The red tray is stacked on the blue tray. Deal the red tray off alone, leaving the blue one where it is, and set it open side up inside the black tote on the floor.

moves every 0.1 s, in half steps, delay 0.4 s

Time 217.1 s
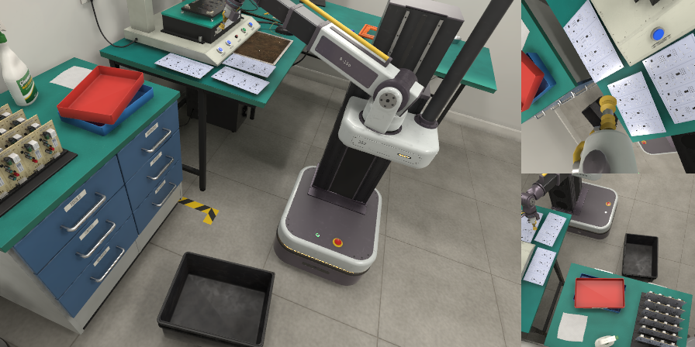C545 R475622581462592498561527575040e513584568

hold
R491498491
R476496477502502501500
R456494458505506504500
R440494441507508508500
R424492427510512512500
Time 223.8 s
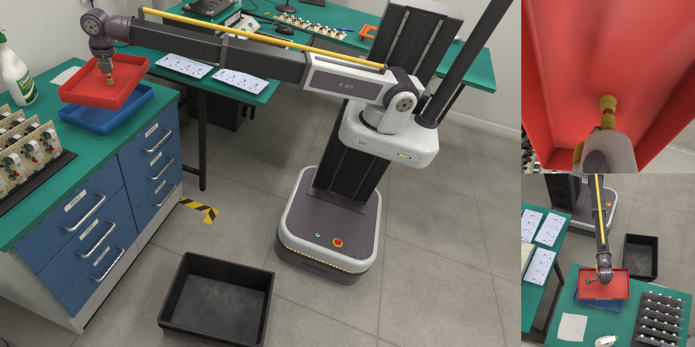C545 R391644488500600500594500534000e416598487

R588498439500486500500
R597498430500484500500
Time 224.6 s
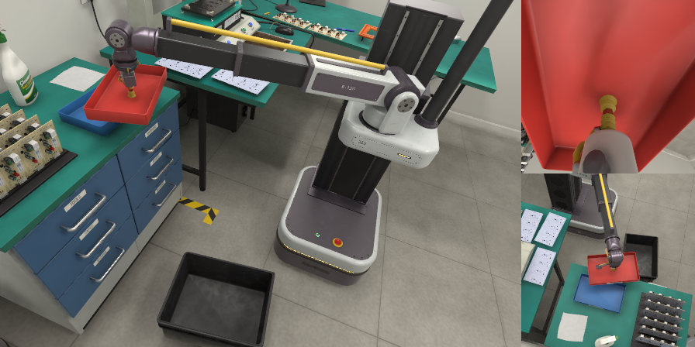C545 R415644470500600500589500545000e440598472

R591500420500474500500
R590498417499472497500
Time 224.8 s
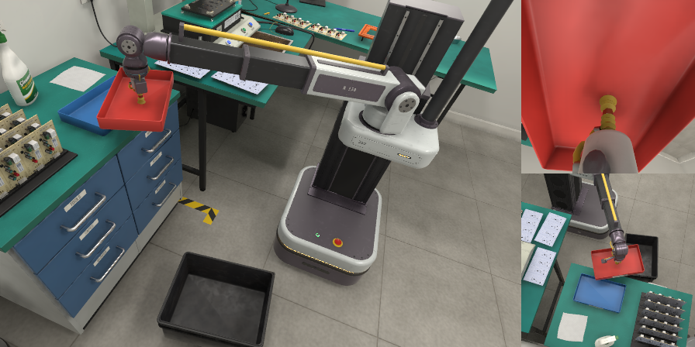C545 R426644461500600500585500553000e454598462

R588500416499472497500
R587504413500472500500
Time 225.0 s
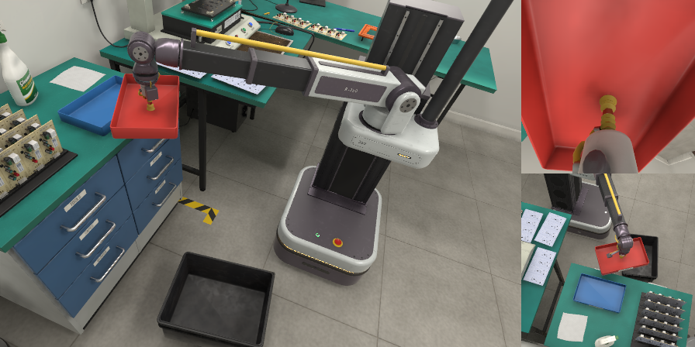C545 R433644455500600500582500558000e458598459

R584512414500472500500
R583520414500470500500
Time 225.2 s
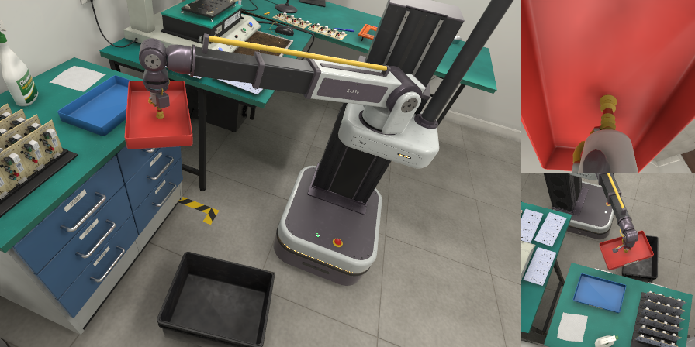C545 R444644445499600501575500566000e471599448

R582528415498470499500
R579538416498470499500
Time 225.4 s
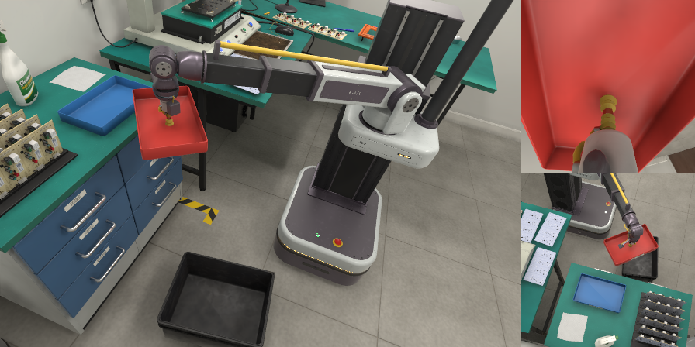C545 R453644437500600500568500573000e479599441

R575548419498470499500
R569560423500470500500
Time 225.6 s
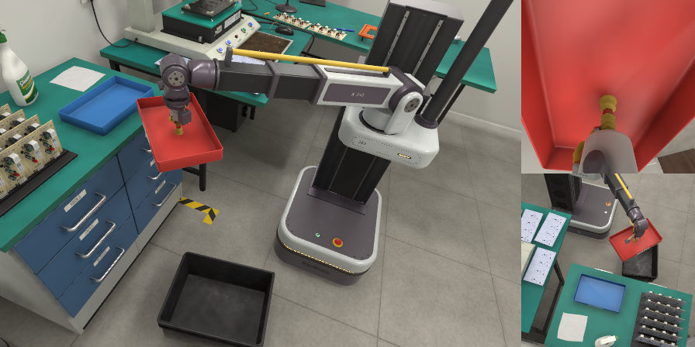C545 R459645430500600501562500578000e483600437

R566570425500470500500
R559578431500470500500
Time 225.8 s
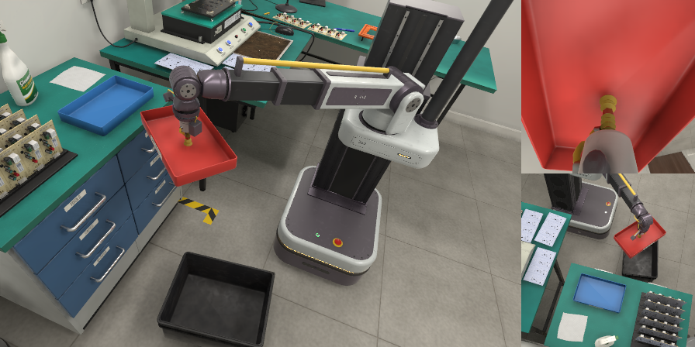C545 R469649420500600500552500586000e494604427

R553586437498470499500
R548596443498472499500
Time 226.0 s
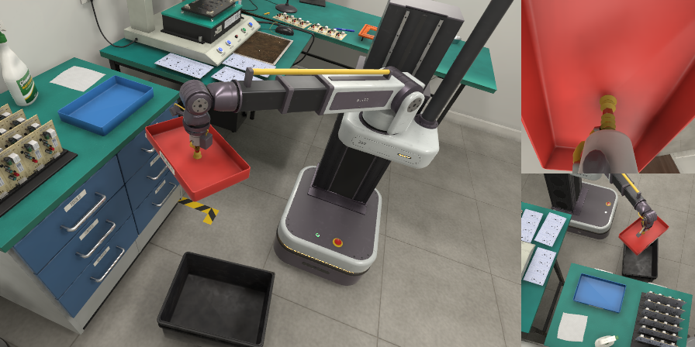C545 R474652414500600500545500589000e497606424

R543600450500472500500
R537606456500472500500
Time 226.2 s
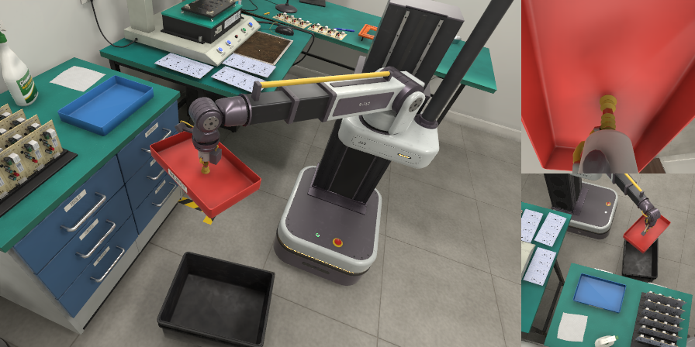C545 R482661404500600501533499594000e505615415

R532608462500474500500
R527614468498474499500
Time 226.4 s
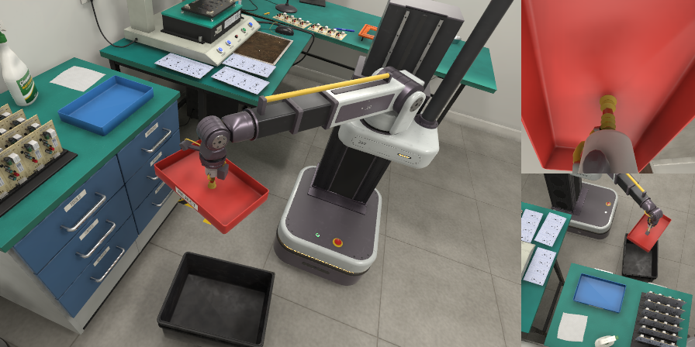C545 R486667400500600500526500597000e508619412

R524614474499476502500
R520616477499476502500
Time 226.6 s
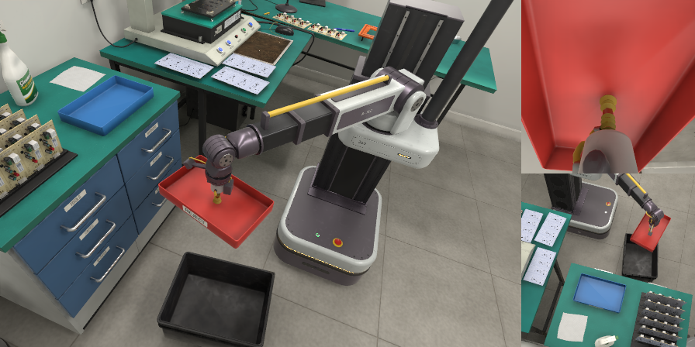C545 R491680393500600501514499599000e513632406

R516618481500478500500
R512618484500480500500
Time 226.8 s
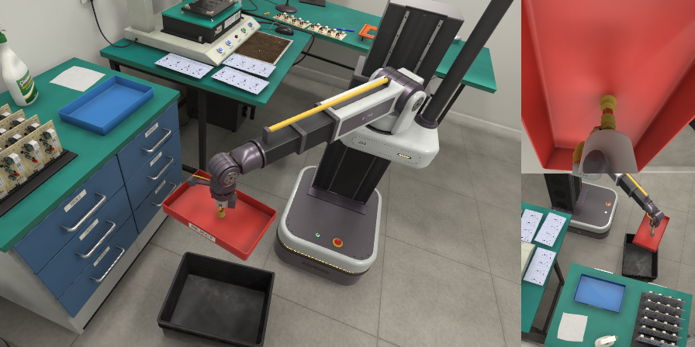C545 R494688391500600501507499600000e514637405

R511618487500482500500
R509620491500482500500
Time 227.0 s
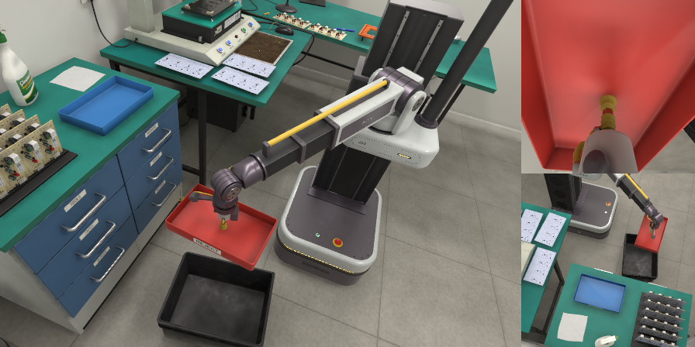C545 R496700388500600500498500600000e516647402

R505620494500484500500
R504618497500488500500
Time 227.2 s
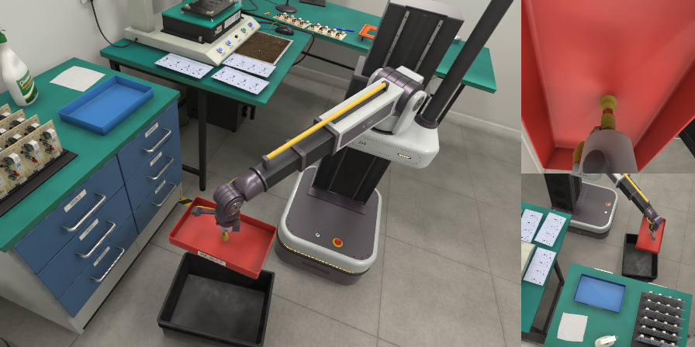C545 R498712386500600500491500600000e517657400

R503620499500492500500
R500616500
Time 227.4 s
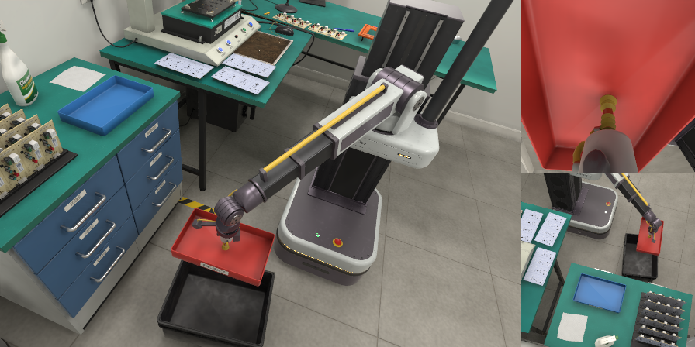C545 R499723385500600500484500599000e518667399

R500606500
R500590500
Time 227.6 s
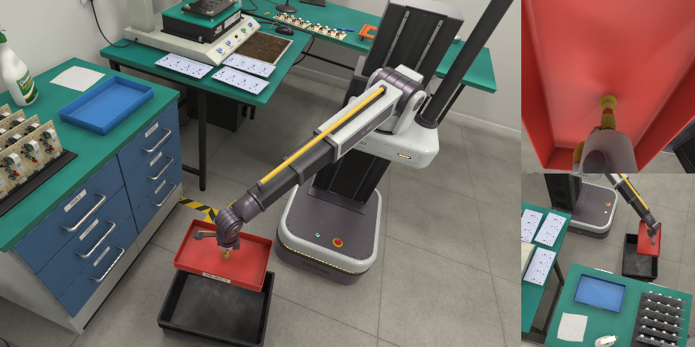C545 R499735384500600500479500598000e518678398

R500570500
R500546500
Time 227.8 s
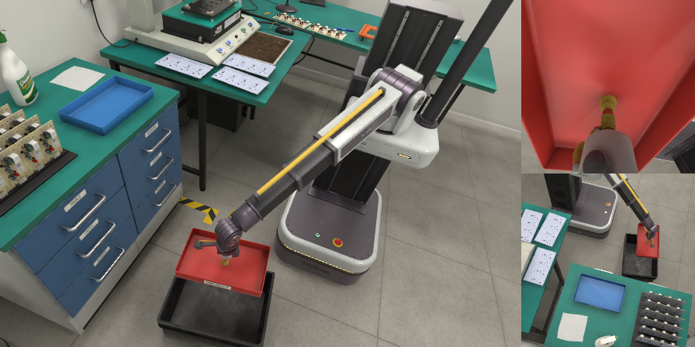C545 R500747384500600500475499597000e518688397

R500522500
hold
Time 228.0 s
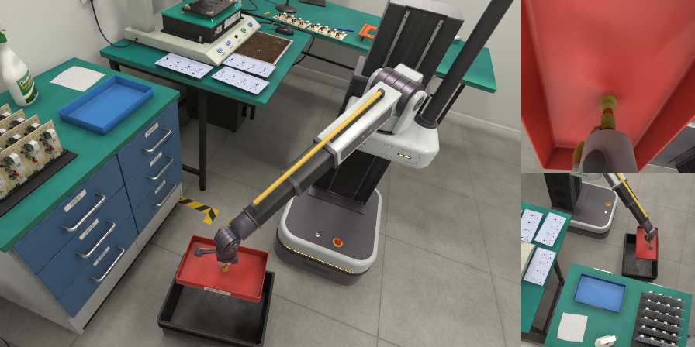C545 R500758384500600500475500597000e517698397

hold
hold
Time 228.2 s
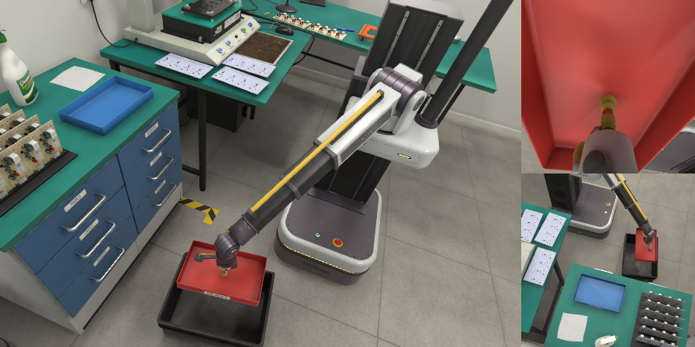C545 R500766384500600500475500597000e517705397

hold
R500500500
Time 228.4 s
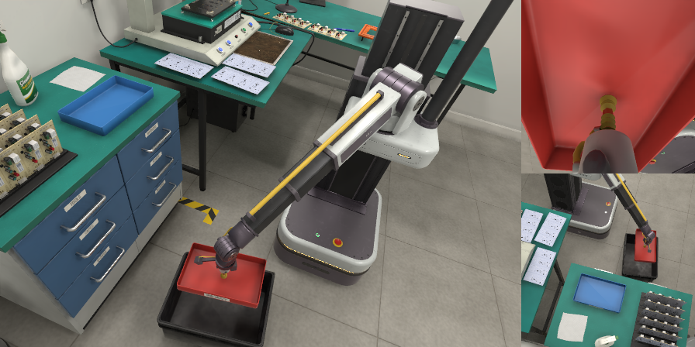C545 R500769384500600500475500597000e517708397

R500506500e500506500
R500514500e500514500
R500522500e500522500
R500528500e500528500
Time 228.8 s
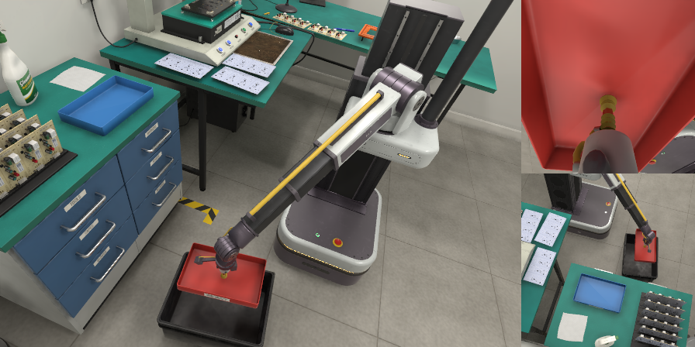C545 R500769384500600500475500597000e517708397

R500536500e500536500
R500542500e500542500
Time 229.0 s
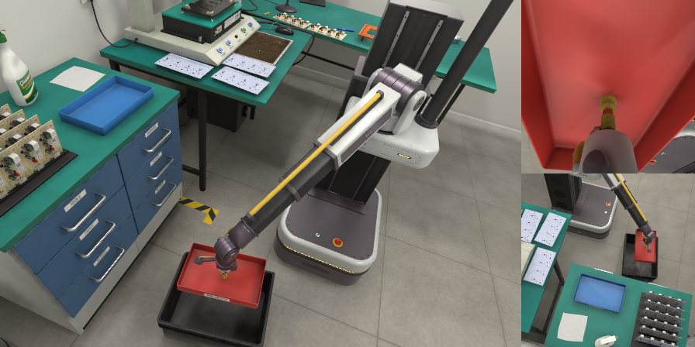C545 R500769384500600500475500597000e517708397

R500550500e500550500
R500554500e500554500
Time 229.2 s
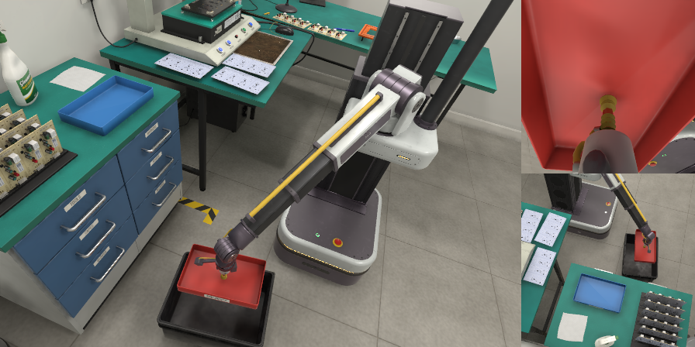C545 R500771384500600500475500597000e517710397

R500552500e500552500
R500548500e500548500
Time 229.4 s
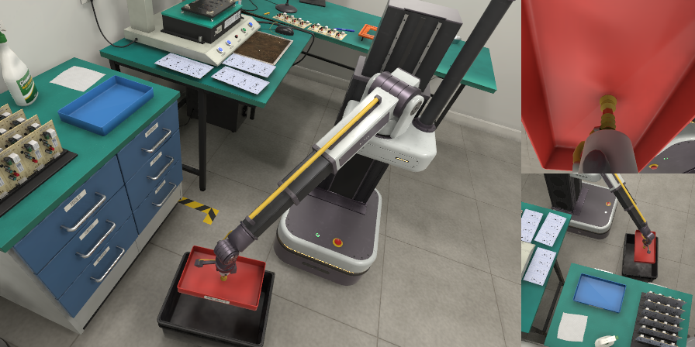C545 R500775384500600500475500597000e517714397

R500544500e499546502
R500546500e500548500
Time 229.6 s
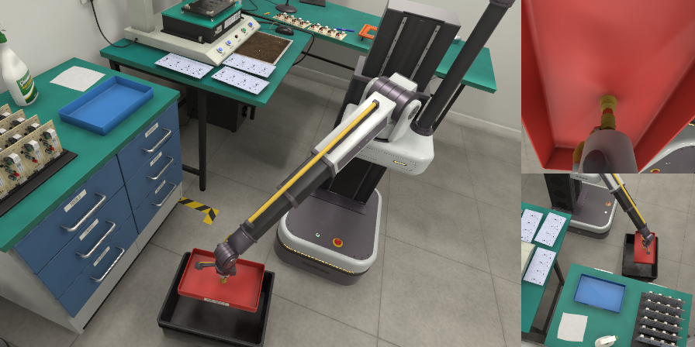C545 R500781384500600500475500597000e517721397

R500546500e500548500
R500548500e500548500
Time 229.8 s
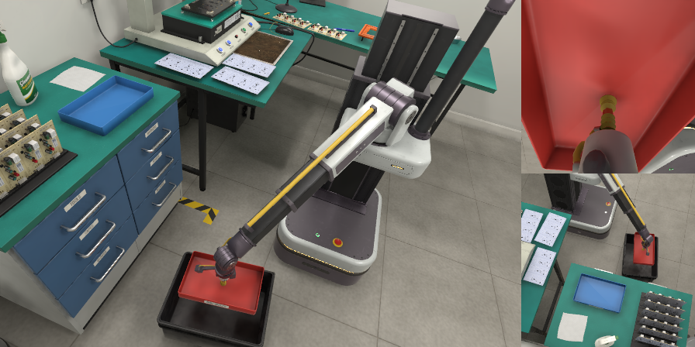C545 R500785384500600500475500597000e517724397

R500548500e500548500
R500544500e500546500
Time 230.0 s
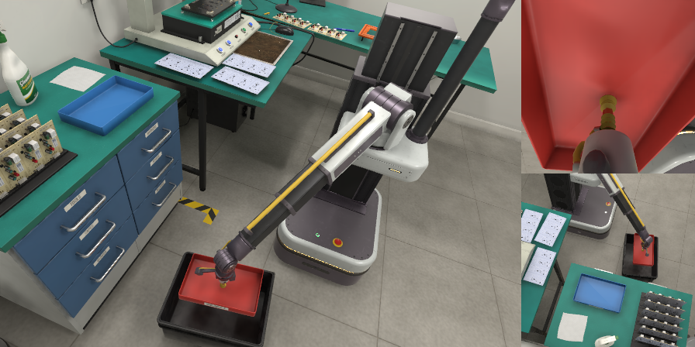C545 R500791384500600500475500597000e517731397

R500546500e499546502
R500544500e500546500
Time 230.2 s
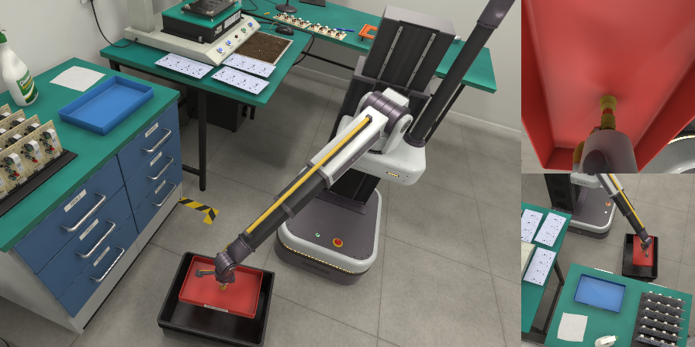C545 R500795384500600500475500597000e517733397

R500548500e500548500
R500546500e500546500
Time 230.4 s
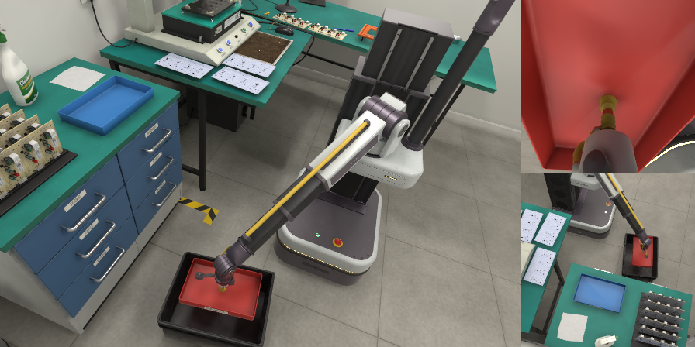C545 R500801384500600500475500597000e517741397

R500544500e500544500
R500538500e500540500
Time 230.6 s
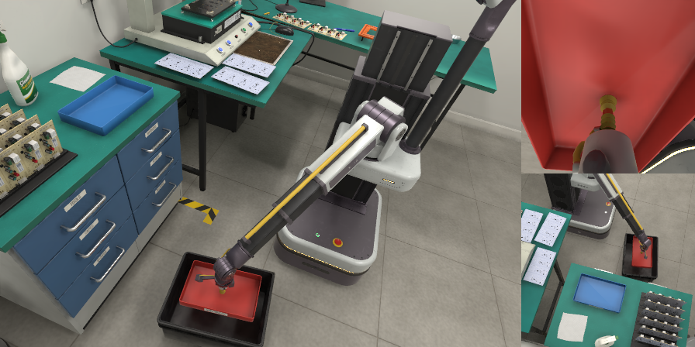C545 R500804384500600500475500597000e517743397

R500542500e499542502
R500540500e500542500
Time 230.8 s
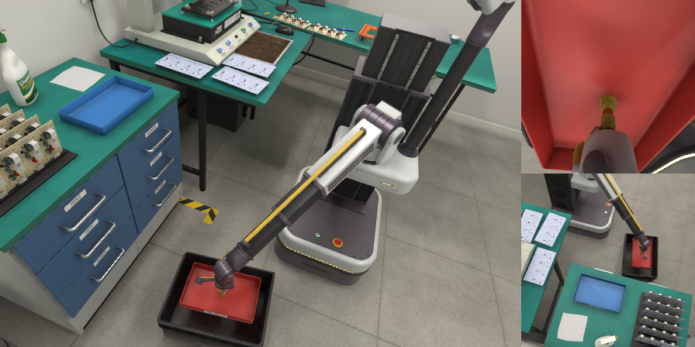C545 R500810384500600500475500597000e517750397

R500544500e500544500
R500546500e500546500
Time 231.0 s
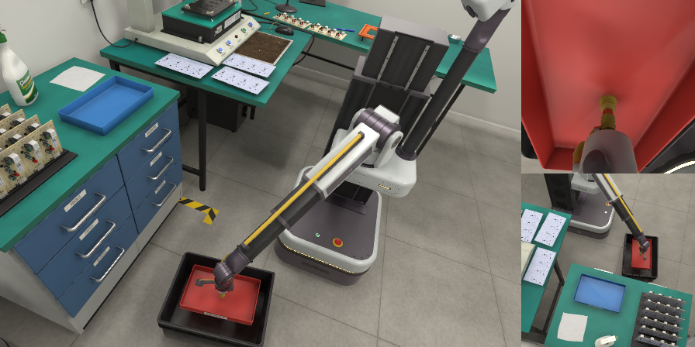C545 R500813384500600500475500597000e517752397

R500546500e500546500
R500540500e500542500
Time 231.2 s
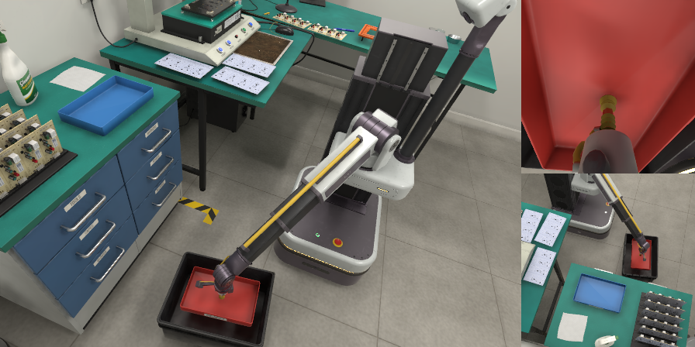C545 R500819384500600500475500597000e517758397

R500542500e499542502
R500538500e500540500
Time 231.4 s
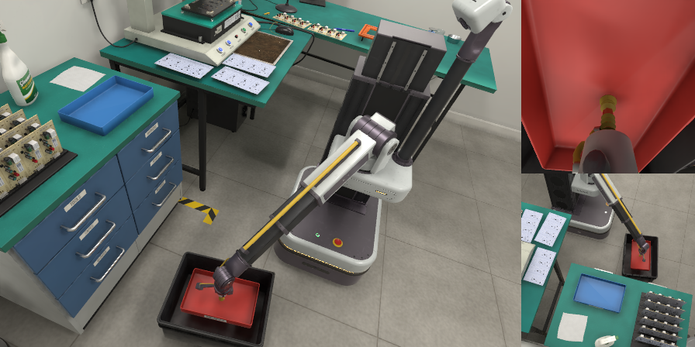C545 R500822384500600500475500597000e517760397

R500542500e500544500
R500546500e500548500
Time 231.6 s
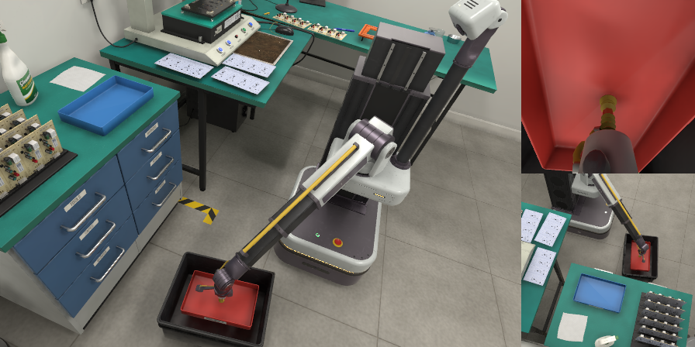C545 R500826384500600500475500597000e517765397

R500550500e500550500
R500550500e500550500
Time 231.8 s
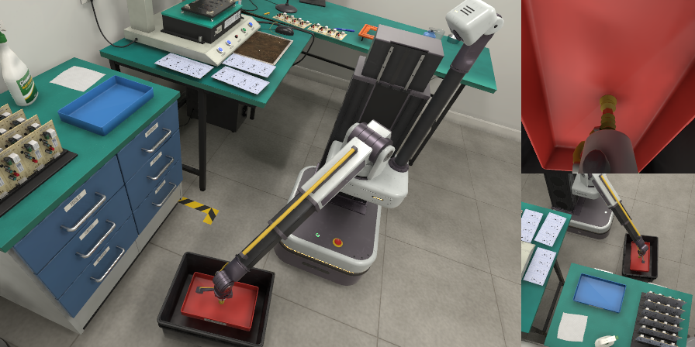C545 R500830384500600500475500597000e517769397

R500548500e500548500
R500546500e500546500
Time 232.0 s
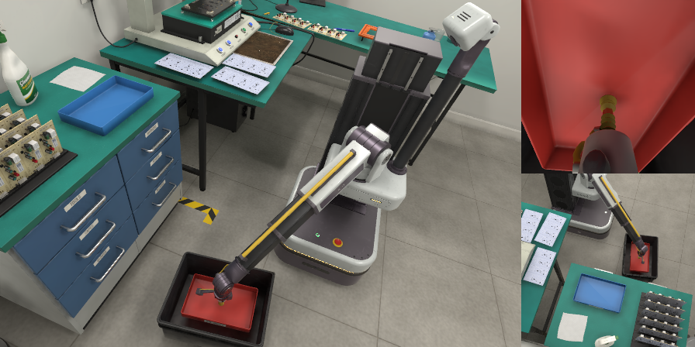C545 R500835384500600500475500597000e517773397

R500542500e500542500
R500540500e500540500
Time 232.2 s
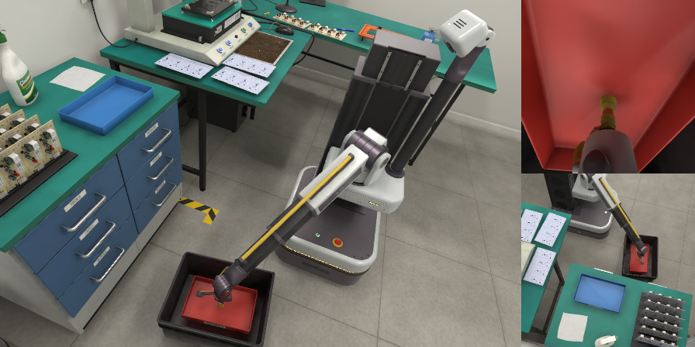C545 R500840384500600500475500597000e517778397

R500538500e500538500
R500534500e499536502
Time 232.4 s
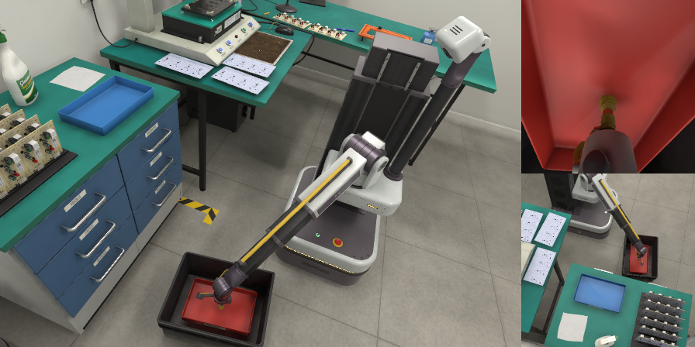C545 R500846384500600500475500597000e517785397

R500528500e499530502
R500518500
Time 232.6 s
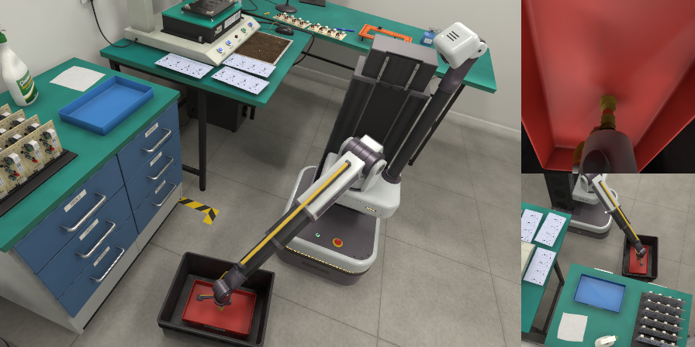C545 R500850384500600500475500597000e517789397

R500508500
hold
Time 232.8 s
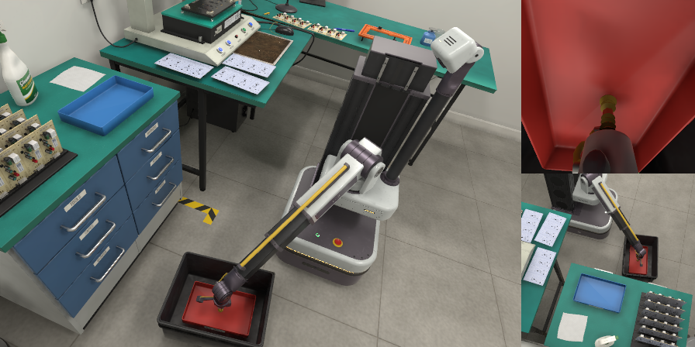C545 R500853384500600500475500597000e517791397

R500504500
hold
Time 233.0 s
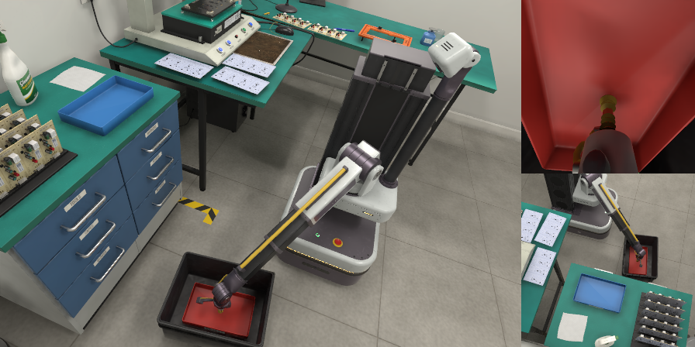C545 R500856384500600500475500597000e517795397

hold
hold
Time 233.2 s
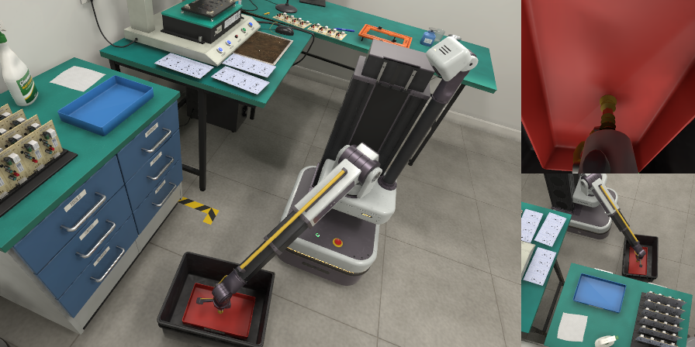C545 R500857384500600500475500597000e517795397

R500502500
R500506500
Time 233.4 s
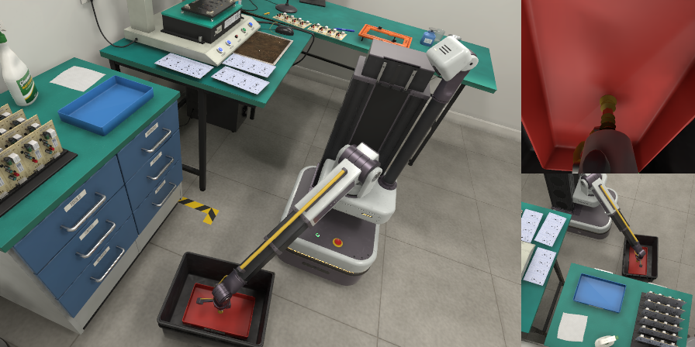C545 R500857384500600500475500597000e517796397

R500510500
R500512500
R500512500
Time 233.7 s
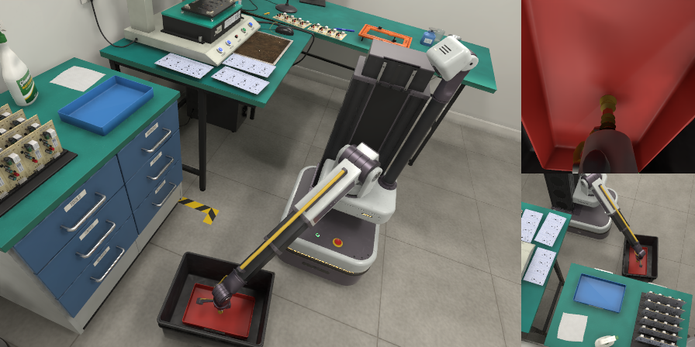C545 R500857384500600500475500597000e517796397

R500498500
hold
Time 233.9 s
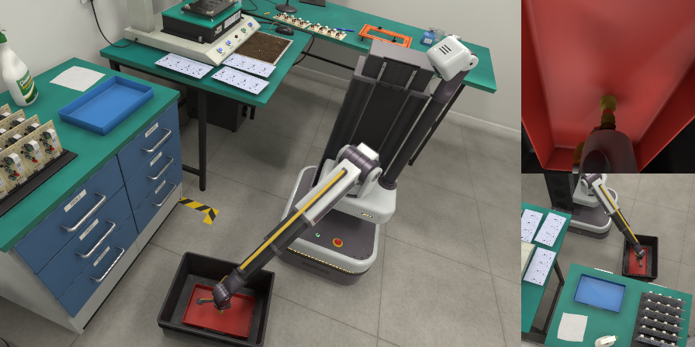C545 R500858384500600500475500597000e517796397

hold
hold
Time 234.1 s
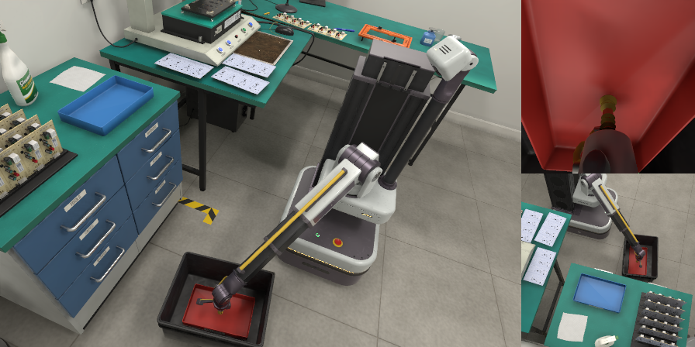C545 R500859384500600500475500597000e517798397

hold
hold
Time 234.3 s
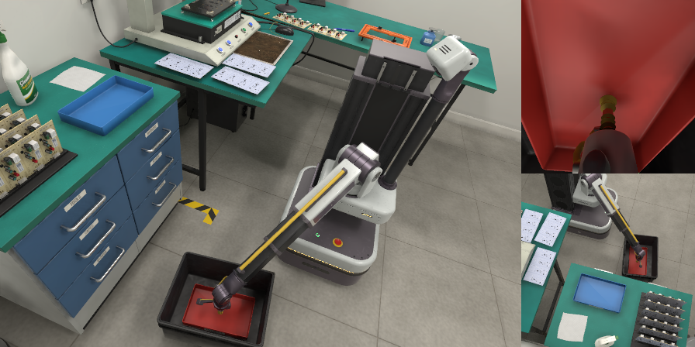C545 R500859384500600500475500597000e517797397

R500500500500500500530
hold
hold
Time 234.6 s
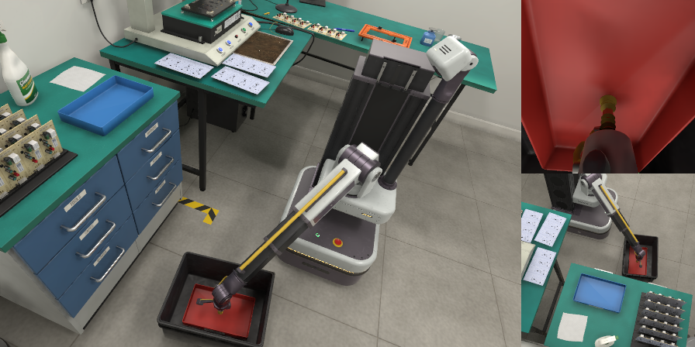C545 R500859384500600500475500597000e517797397

hold
hold
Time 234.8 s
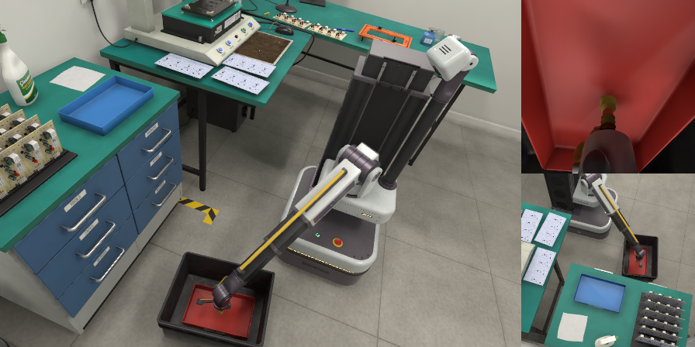C545 R500859384500600500475500597000e517797397

R500490500
R500474500
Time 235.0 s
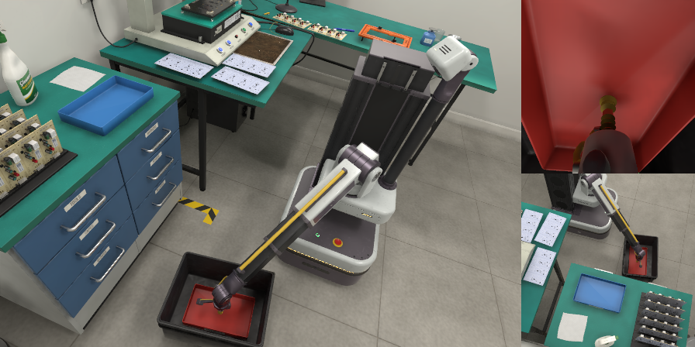C545 R500859384500600500475500597040e517797397

R500448500
R500426500
R500406500
